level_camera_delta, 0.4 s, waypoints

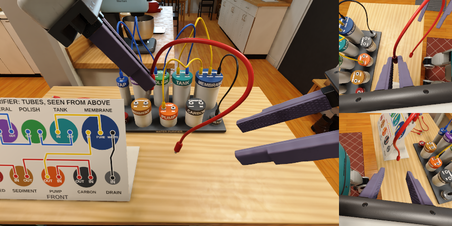R 123 204 156, -68 69 24, 33 0 94, 56. L -43 150 250, 53 84 14, 25 0 -97, 13. Base. Head 0 43. Camera 508, 0 68 73, 100 0 0

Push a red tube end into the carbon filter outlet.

R435568539511480522486 L500500500500500500487 B500500500
